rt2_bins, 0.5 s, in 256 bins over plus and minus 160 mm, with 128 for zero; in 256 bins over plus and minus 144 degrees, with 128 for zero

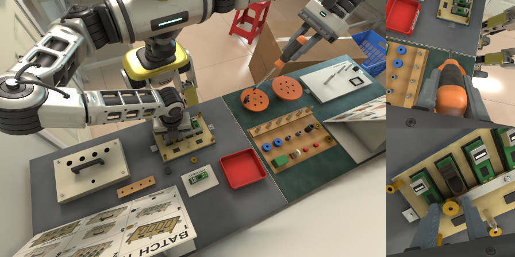R 329 -109 844, 0 0 -100, 34 94 0, 32. L 350 271 1086, -4 -49 -87, -100 8 0, 29. Base. Camera 607 -212 1451, -40 26 -88, 48 88 5

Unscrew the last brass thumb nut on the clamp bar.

0 128 128 128 128 128 144 255 128 128 128 128 128 128 252 128 128 128
